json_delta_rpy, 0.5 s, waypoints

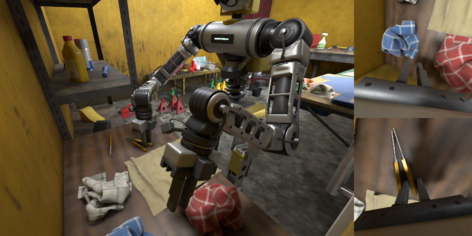R 432 -80 836, 4 0 -100, -87 -50 -3, 22. L 513 323 957, 42 11 -90, -91 0 -42, 20. Base. Camera 628 517 1269, -46 -76 -46, -85 52 -2

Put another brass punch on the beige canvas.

{"right": {"position": {"x": 2.4, "y": -3.7, "z": 0.0}}}
